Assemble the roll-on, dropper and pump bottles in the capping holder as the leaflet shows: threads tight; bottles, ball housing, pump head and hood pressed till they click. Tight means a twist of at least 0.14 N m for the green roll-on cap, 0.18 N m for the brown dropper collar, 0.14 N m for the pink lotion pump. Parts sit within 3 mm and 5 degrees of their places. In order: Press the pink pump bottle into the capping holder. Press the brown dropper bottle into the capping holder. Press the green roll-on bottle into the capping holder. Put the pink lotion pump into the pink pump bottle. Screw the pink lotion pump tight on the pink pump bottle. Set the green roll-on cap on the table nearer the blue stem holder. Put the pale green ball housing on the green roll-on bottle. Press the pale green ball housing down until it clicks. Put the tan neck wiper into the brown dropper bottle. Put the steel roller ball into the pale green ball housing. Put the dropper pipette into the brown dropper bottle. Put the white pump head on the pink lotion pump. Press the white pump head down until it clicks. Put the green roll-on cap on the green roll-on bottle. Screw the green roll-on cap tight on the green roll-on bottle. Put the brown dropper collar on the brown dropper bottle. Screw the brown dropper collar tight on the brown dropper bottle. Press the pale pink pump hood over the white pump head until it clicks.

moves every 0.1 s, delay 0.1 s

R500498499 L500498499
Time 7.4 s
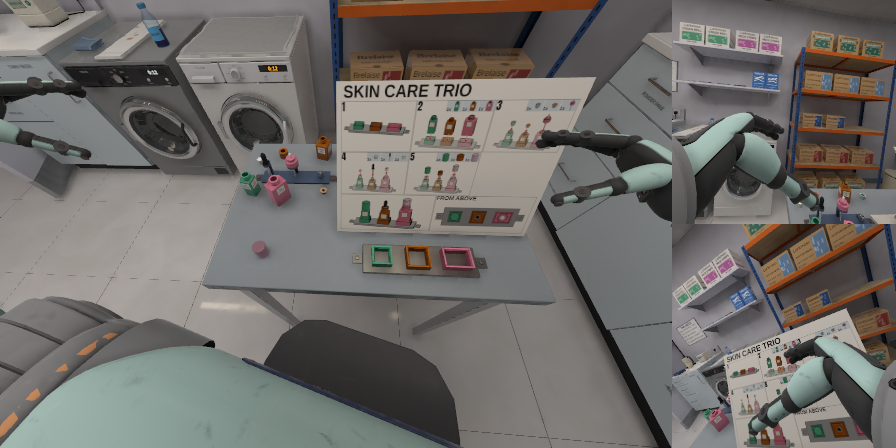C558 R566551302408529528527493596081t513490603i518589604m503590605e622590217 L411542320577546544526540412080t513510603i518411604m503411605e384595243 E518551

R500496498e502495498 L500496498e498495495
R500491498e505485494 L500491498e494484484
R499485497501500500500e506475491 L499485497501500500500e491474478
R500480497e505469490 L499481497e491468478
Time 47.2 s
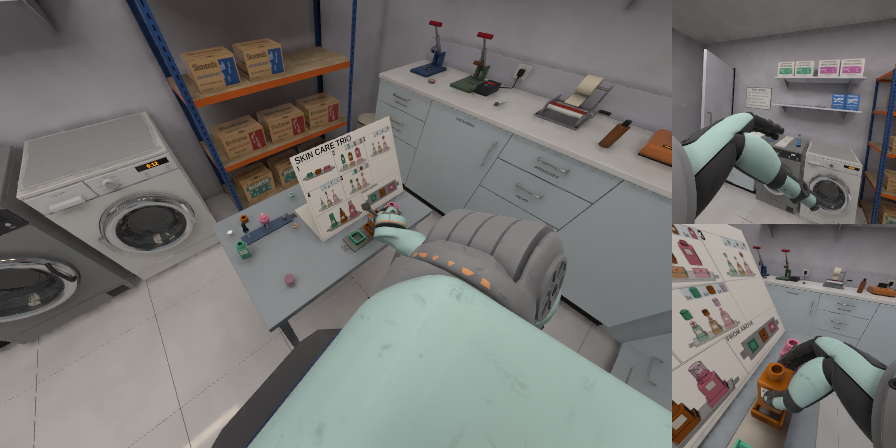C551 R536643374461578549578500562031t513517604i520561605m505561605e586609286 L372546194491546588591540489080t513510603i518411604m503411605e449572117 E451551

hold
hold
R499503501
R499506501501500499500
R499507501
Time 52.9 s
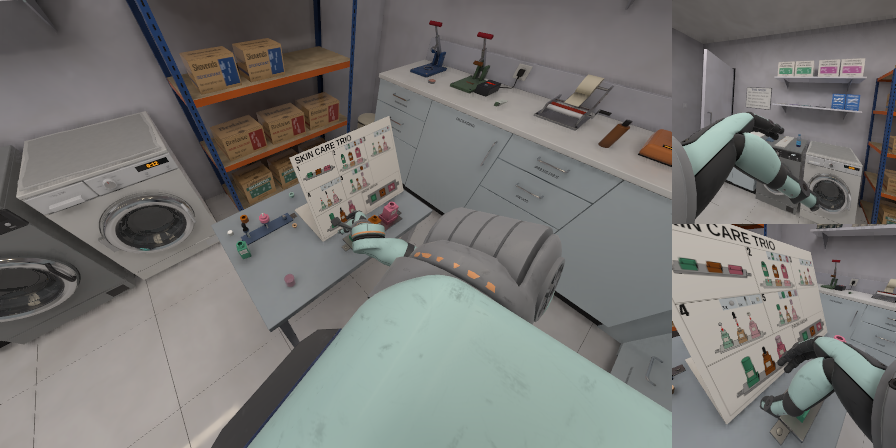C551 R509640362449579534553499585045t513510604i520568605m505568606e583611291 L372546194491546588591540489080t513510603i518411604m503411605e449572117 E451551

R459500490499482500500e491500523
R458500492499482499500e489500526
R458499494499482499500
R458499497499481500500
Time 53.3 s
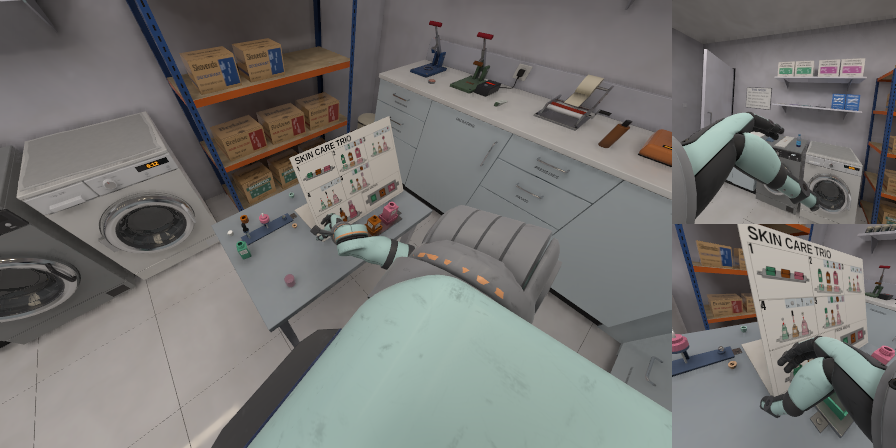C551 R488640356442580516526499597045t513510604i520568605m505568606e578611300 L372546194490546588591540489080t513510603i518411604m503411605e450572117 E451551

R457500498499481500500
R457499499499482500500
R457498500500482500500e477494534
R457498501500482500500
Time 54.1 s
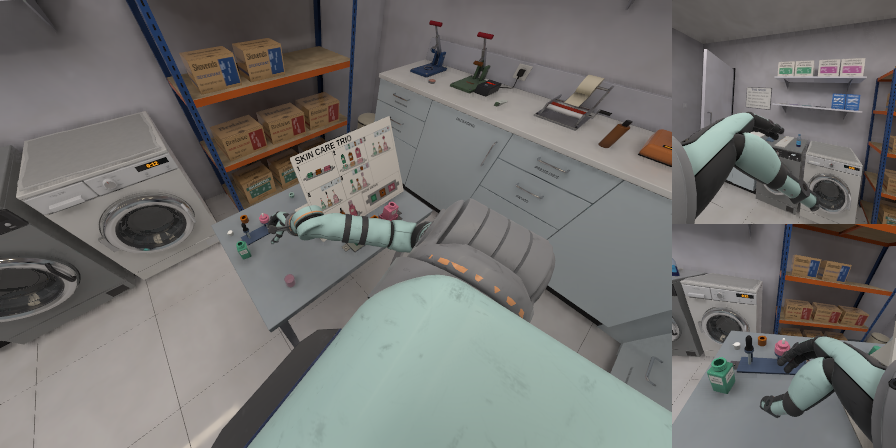C551 R450640353444581484472500596045t513510604i520568605m505568606e557608326 L372546194491546588591540489080t513510603i518411604m503411605e450572116 E451551

R466498500500487500500
R473498501500491500500
R480498500499495500500
R490499500
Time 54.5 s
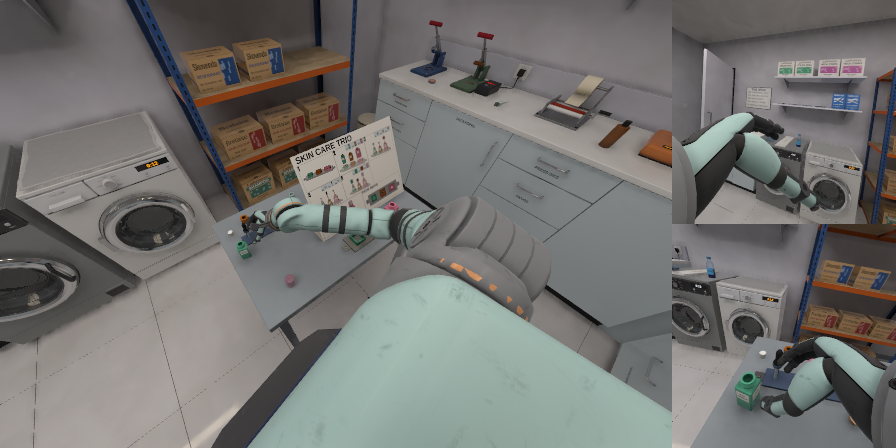C551 R437640352448582475457500590045t513510604i520568605m505568606e545605333 L372546194491546588591540489080t513510603i518411604m503411605e450572116 E451551

R498499500500500501500
hold
hold
hold
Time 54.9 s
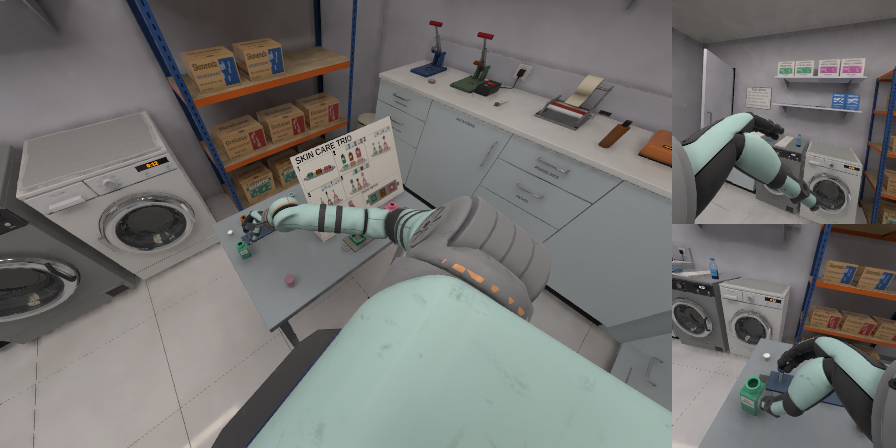C551 R435640352447581475456500590045t513510604i520568605m505568606e542605334 L372546194491546588591540489080t513510603i518411604m503411605e450572116 E451551

R501499501
hold
R502499501
Re501497503
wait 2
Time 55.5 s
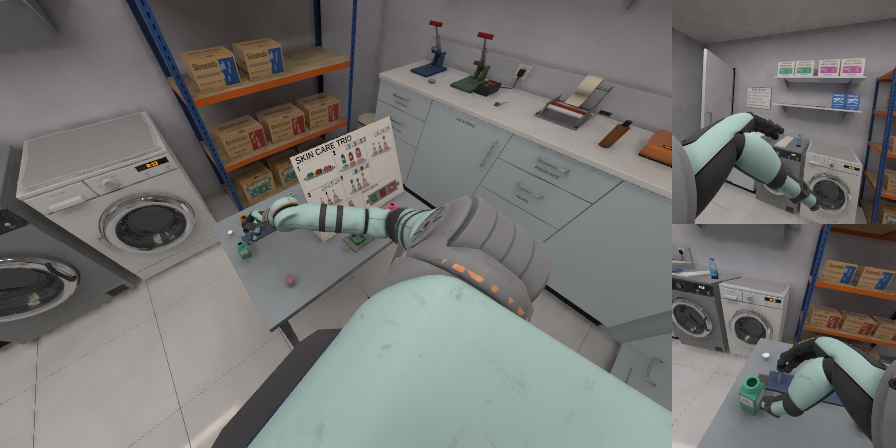C551 R435640352447581475456500590045t513510604i520568605m505568606e543604334 L372546194491546588591540489080t513510603i518411604m503411605e450572116 E451551

hold
R496505498
R492511496
R490514495
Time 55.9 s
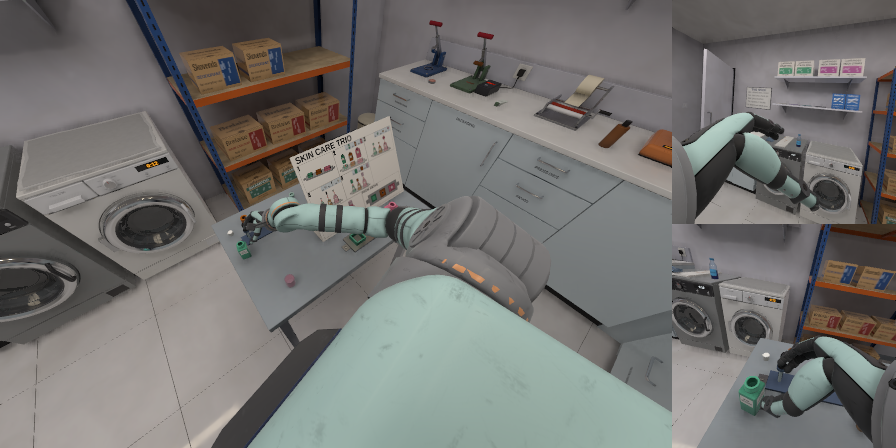C551 R434641352447581474456500590045t513510604i520568605m505568606e542604334 L372546194491546588591540489080t513510603i518411604m503411605e450572116 E451551

R490515494t500503500i500497500m500497499
R490514495i500499500m500498499
R492513496t500508500i500496500m500496499
R493511496t500500501i500500501m501500500
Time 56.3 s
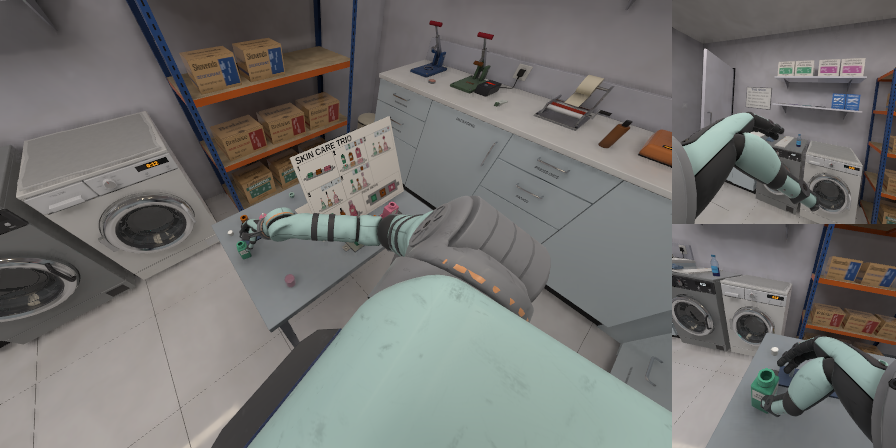C551 R430648350447581474456500590042t513512604i520567605m505566605e537608331 L372546194491546588591540489080t513510603i518411604m503411605e450572116 E451551

R495508497t500506500i500496500m500497500
R498504499t500499500i500498500m500499500
Rt500505499i500497499m500498500
Rt500499500i500499500
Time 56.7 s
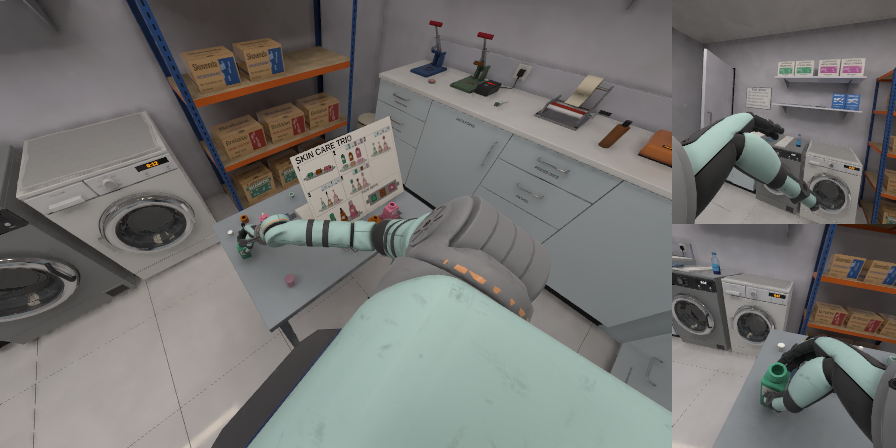C551 R427652348447581474456500590035t513516604i520564605m505564605e534609329 L372546194491546588591540489080t513510603i518411604m503411605e450572117 E451551

Rt500502500i500497500m500498500
Rt500503500i500496500m500496500
Rt500504500i500495500
Rt500504500i500495500m500496500
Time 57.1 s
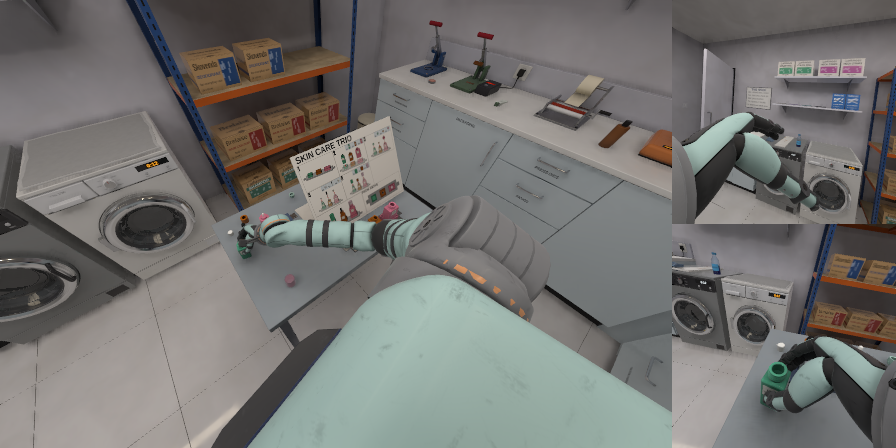C551 R427652348447581475456500590031t513518604i520561605m505562605e534609329 L372546194491546588591540489080t513510603i518411604m503411605e450572116 E451551

Rt500499500i500501500m500496500
Ri500501500m500496500
Rt500504500i499498500m500499500
Rt501512498i499494499m500498499
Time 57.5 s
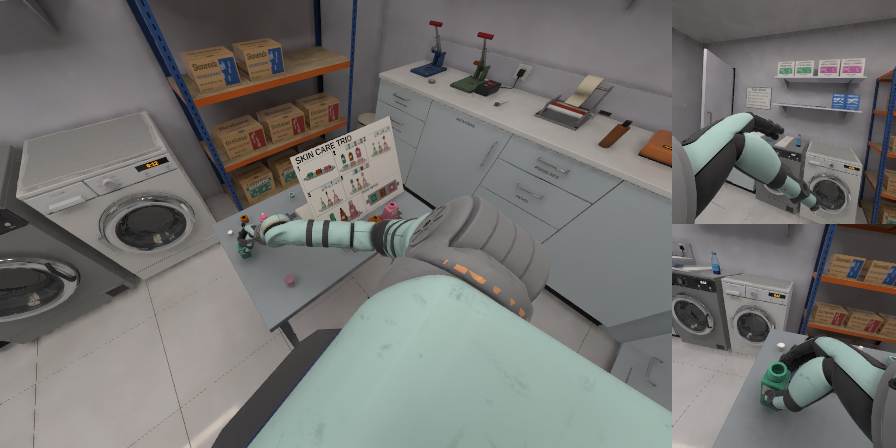C551 R427652348447581475456500590029t513518604i520560605m505558605e534609329 L372546194491546588591540489080t513510603i518411604m503411605e450572116 E451551

Rt501518496i499491498m500496498
Rm500494498
Rt501516496i499490498m500492498
hold
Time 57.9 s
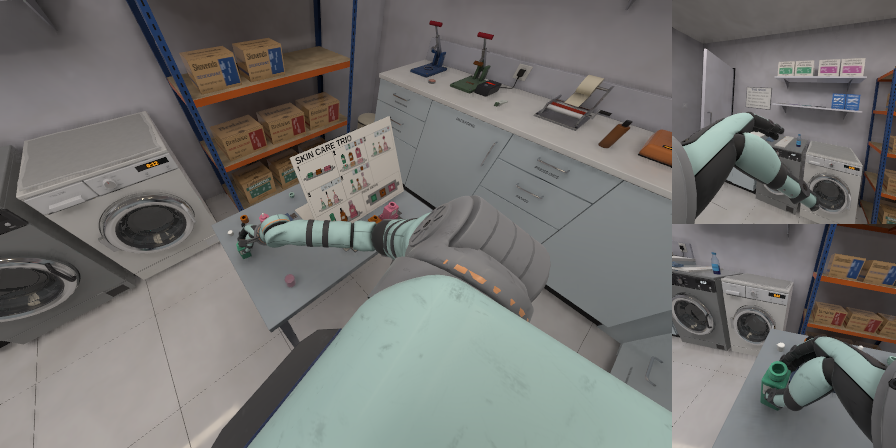C551 R427652348447581475456500590025t513521604i520558605m505559605e534609329 L372546194491546588591540489080t513510603i518411604m503411605e450572117 E451551

hold
R504492501
R509486501500502500500
R520486502500506500500
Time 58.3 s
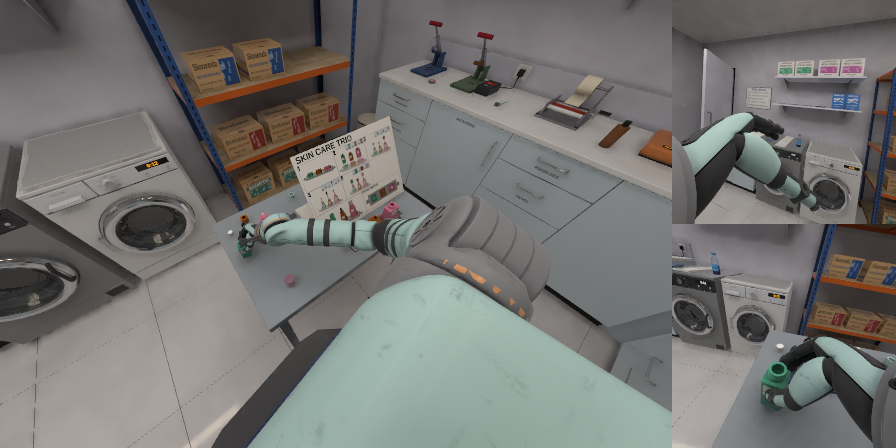C551 R429650348447581475456500590025t512520604i520558606m506558605e535609329 L372546194491546588591540489080t513510603i518411604m503411605e450572116 E451551

R532489503500510500500
R540493503500514500500e531508485
R543495503500517500500e531509479
R543496503500519500500e529511474
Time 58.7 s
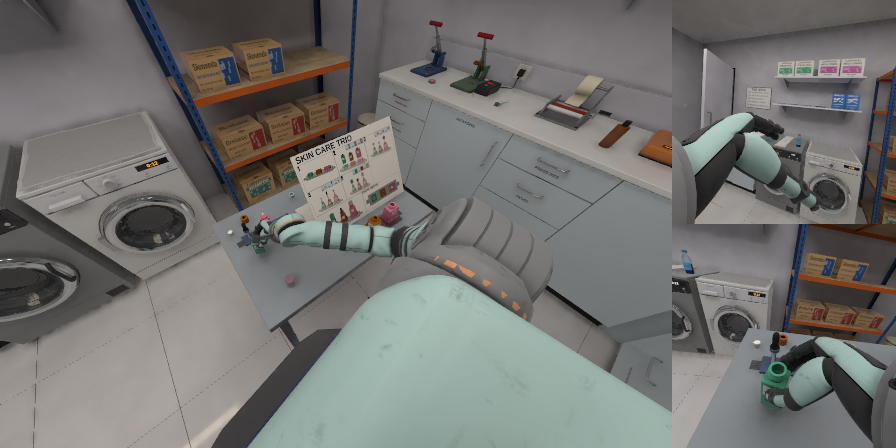C551 R442646350444581484472500596025t512520604i520558606m506558605e546611325 L372546194491546588591540489080t513510603i518411604m503411605e450572116 E451551

R543497503500519500500
R542498503500519500500
R542497503500519500500
R542497503500519500500
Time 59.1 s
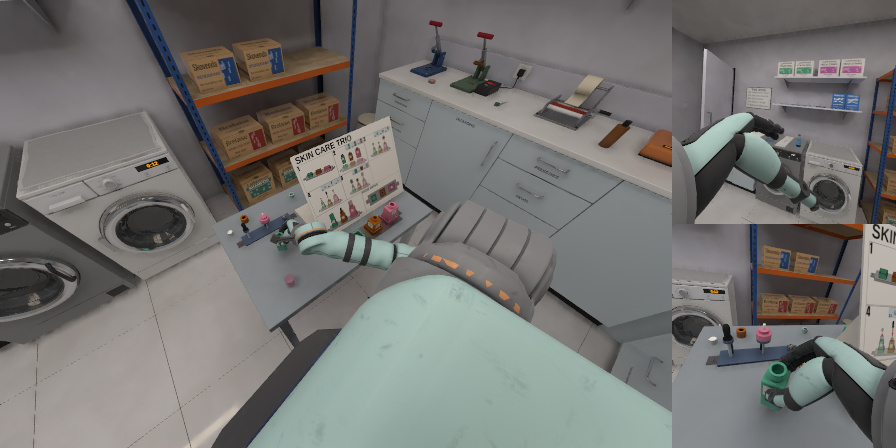C551 R461645352442581500501500600025t512520604i520558606m506558605e558616313 L372546194491546588591540489080t513510603i518411604m503411605e450572117 E451551

R542498503500519500500e518504471
R542498504500519500500e517503472
R542498504500519500500t502517495e514503471
R542498504500520499500e511502471
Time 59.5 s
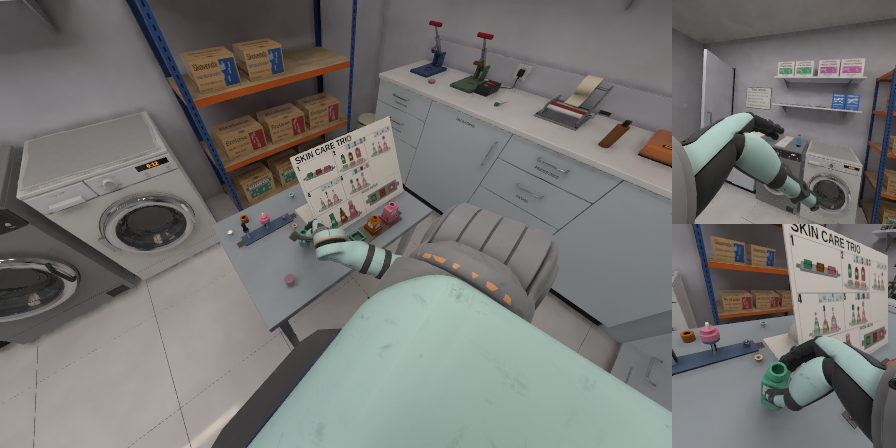C551 R480644354444581516528500596025t512520604i520558606m506558605e566617301 L372546194491546588591540489080t513510603i518411604m503411605e450572117 E451551

R542497506500519499500e509501473
R541497507500519500500e507501474
R540497507501519500500e504502476
R540496508500519499500e501502478
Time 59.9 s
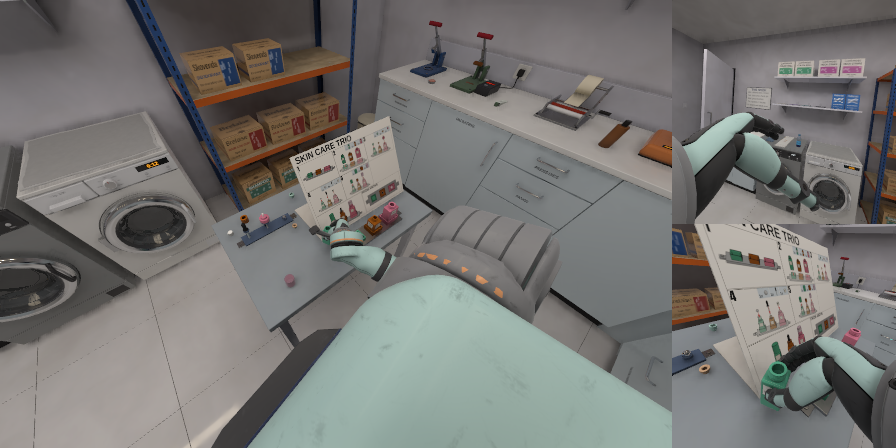C551 R498642357451581532554500584025t512521604i520558606m506558605e571618289 L372546194491546588591540489080t513510603i518411604m503411605e450572117 E451551

R540495510500519499500e499502481
R538496511500518500500e499501485
R534498511500515500500e500500490
R525503508500509499500
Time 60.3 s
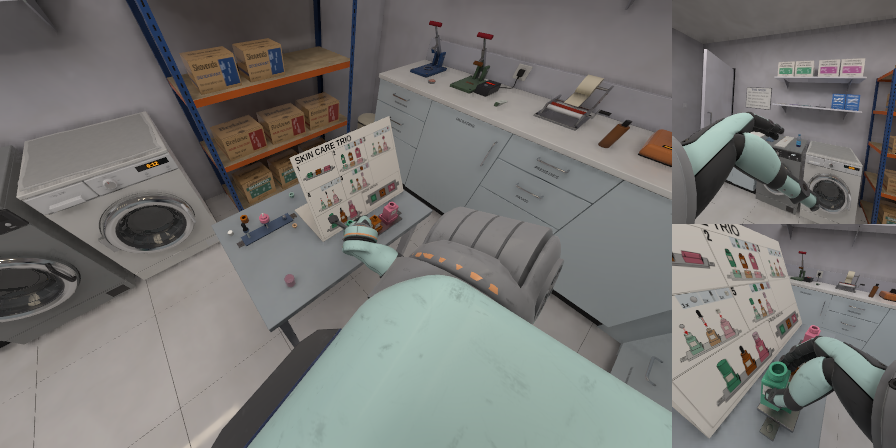C551 R513641361460581542573500569025t512521604i520558606m506558605e572618281 L372546194491546588591540489080t513510603i518411604m503411605e450572117 E451551

R515507505500504500500
R507505503500502500500
hold
Rt503516496
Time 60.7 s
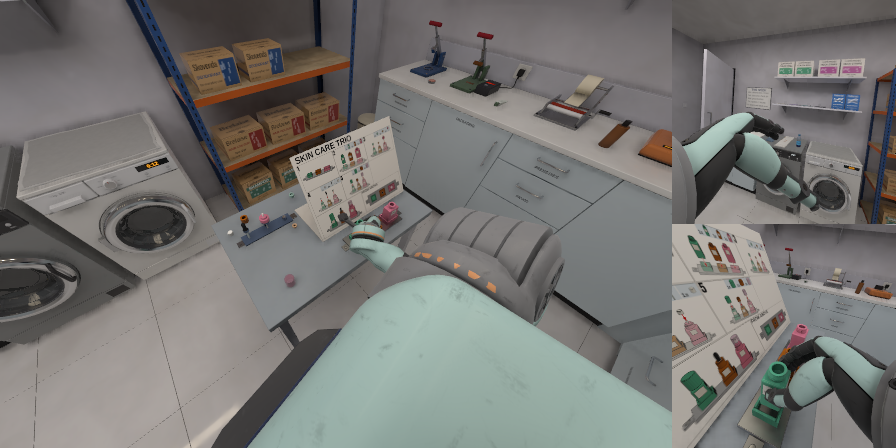C551 R521643363464581546578500562025t512521604i520558606m506558605e573617279 L372546194491546588591540489080t513510603i518411604m503411605e449572117 E451551

hold
hold
hold
R499499501
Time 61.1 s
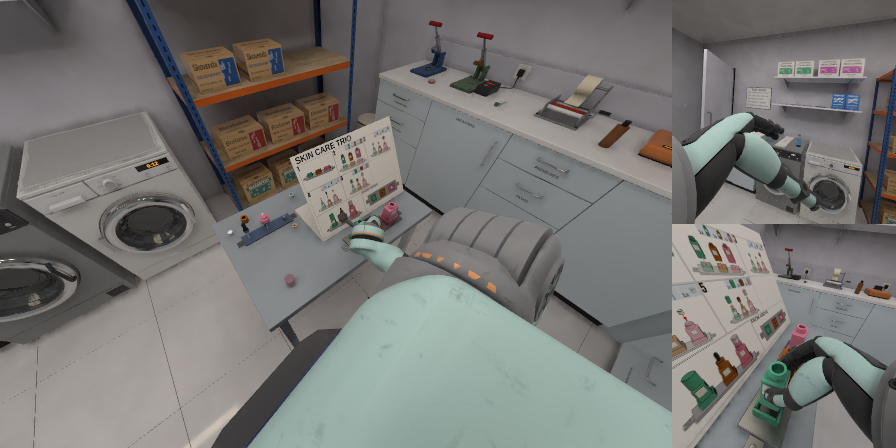C551 R521643363464581546579500562025t513520604i520558606m506558605e573617279 L372546194491546588591540489080t513510603i518411604m503411605e450572117 E451551

hold
R499500501
hold
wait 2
R500502501500500499500
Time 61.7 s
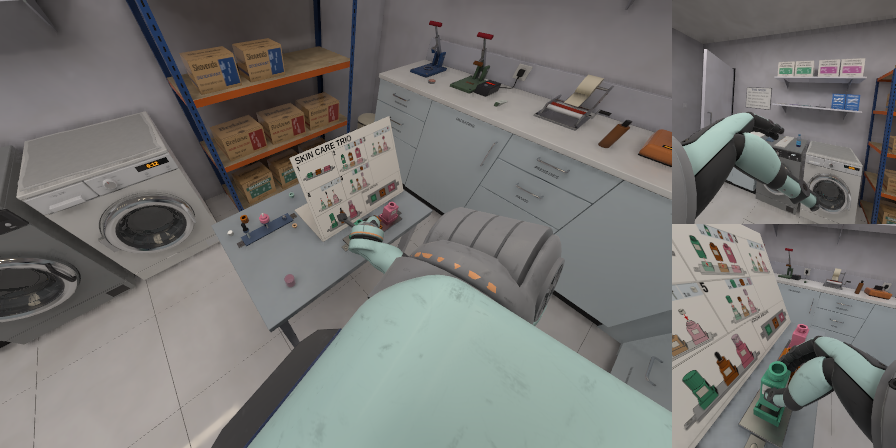C551 R521643363464581546578500562025t513520604i520558606m506558605e573618279 L372546194491546588591540489080t513510603i518411604m503411605e450572117 E451551

R500506500501501498500
R499507500
R500506501
R500507501
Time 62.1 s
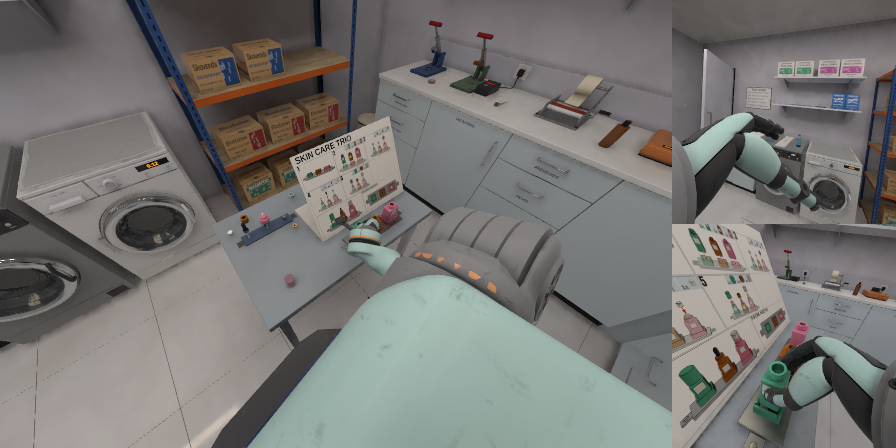C551 R521646363466581547579498561025t514520604i520558606m506558605e572618279 L372546194491546588591540489080t513510603i518411604m503411605e450572117 E451551

R500507501
R500506501
R500505501
hold
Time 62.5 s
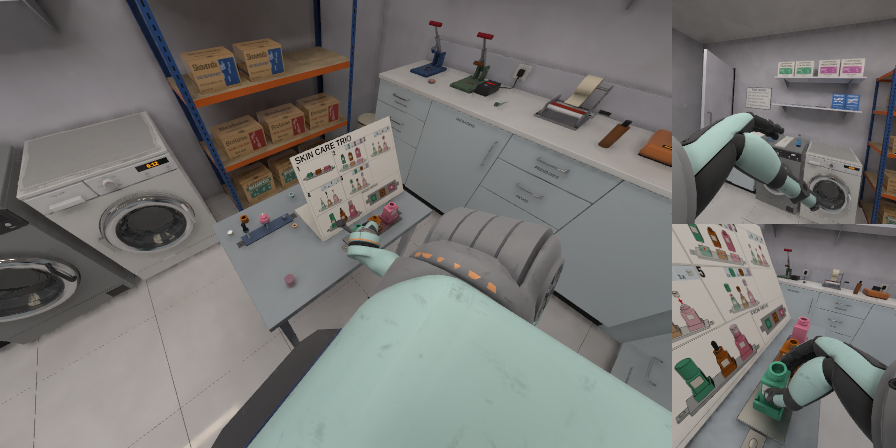C551 R521649363466581547579498561025t514520604i520558606m506558605e573618279 L372546194491546588591540489080t513510603i518411604m503411605e450572117 E451551

R500500501
hold
Rt501516496i499491498m499493497
Rt501521494i499489497m499491496
R500500501t503534486i498482494m499484493
R500502501t505542477i497477491m499480490
R500504501t505542477e504498503
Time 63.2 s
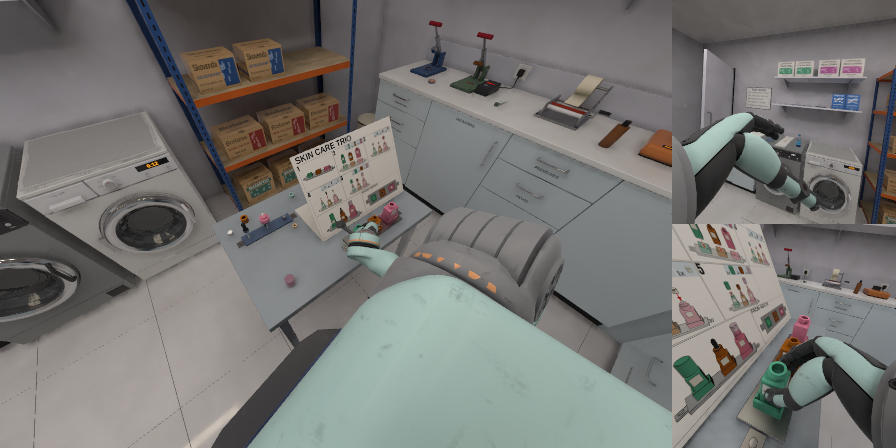C551 R521649363466581547579498561024t513521604i520558606m505558605e573618279 L372546194491546588591540489080t513510603i518411604m503411605e450572117 E451551

R500506501t505543476i497476490m499479489e504498504
R501510502t505542477i497475490m500478490e502499501
R501514502
R500518502
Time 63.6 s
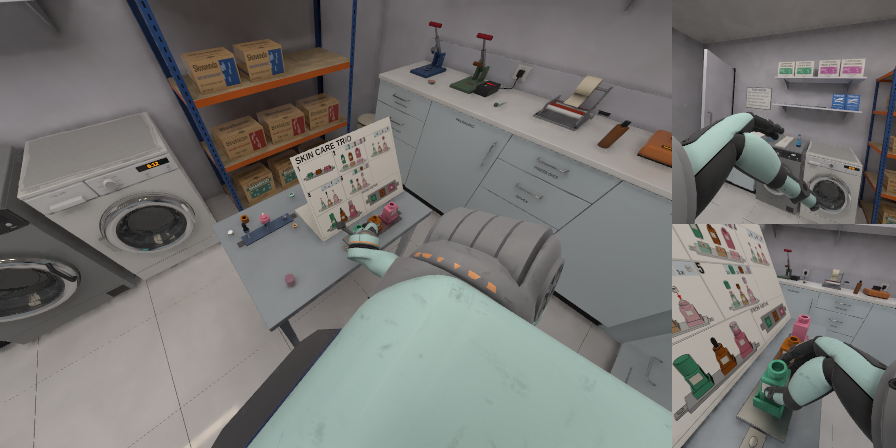C551 R521650363466581548579497561023t515522604i522557605m503557604e574617280 L372546194491546588591540489080t513510603i518411604m503411605e450572118 E451551

R500520503498500500500
R500519504
hold
hold
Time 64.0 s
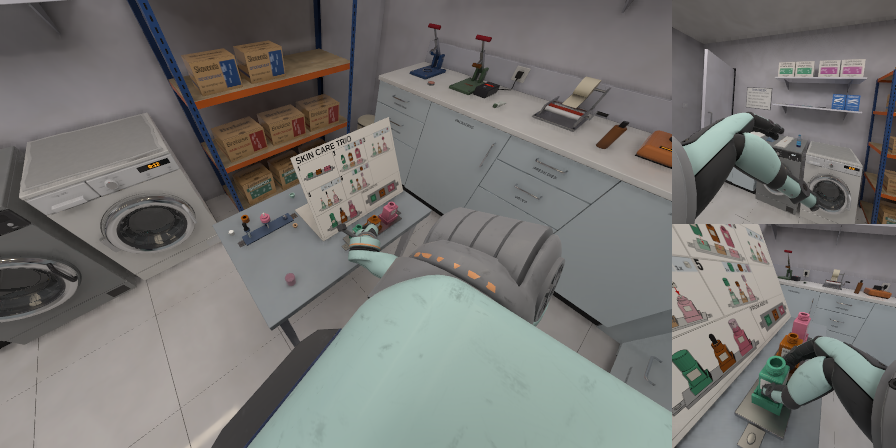C551 R521652364465580549579497562023t519522604i519558605m509557604e574617282 L372546195491546588591540489080t513510603i518411604m503411605e450572119 E451551

R499511504t500542476m495479491
R499505504
R499501504
R500498503
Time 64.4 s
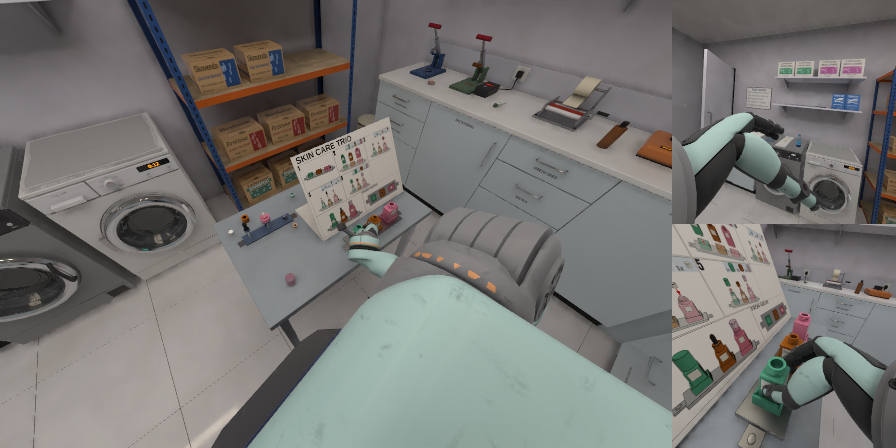C551 R521651364465581548578497562023t518522604i518558605m507557604e574617281 L372546195491546588591540489080t513510603i518411604m503411605e449572118 E451551

R500497502
R500497502
hold
hold
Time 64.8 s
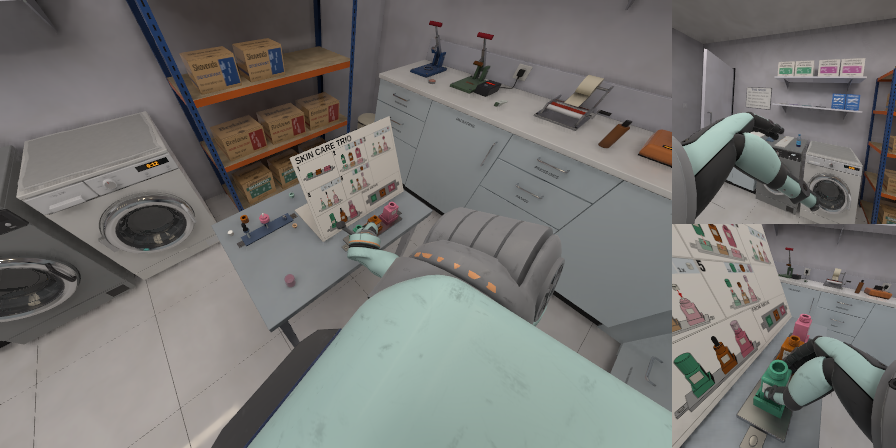C551 R521650363465582547579498562023t514522604i516558605m503557604e573618279 L372546194491546588591540489080t513510603i518411604m503411605e450572117 E451551

hold
Rt502524491i501487496m501489496
Rt501500500i500499500m500499500
Rt500499500i500501500m500501500
Rt500499500i499502500m499502500
Rt500500499i499503500m500502500
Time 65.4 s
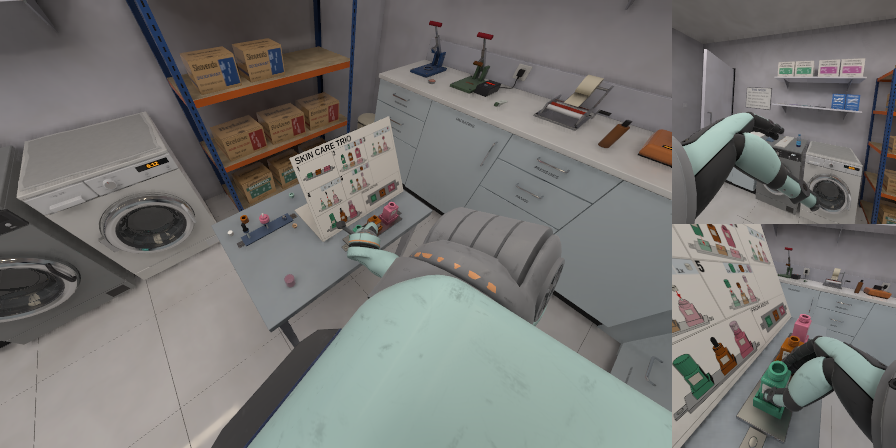C551 R521650363466581547579498562026t514519605i517558605m503558605e573618279 L372546194491546588591540489080t513510603i518411604m503411605e450572117 E451551

Rt500499500i499503500m500503500
Rt500493499i501507500m501507500
Ri503504500m501506500
Rt499496500m502503500
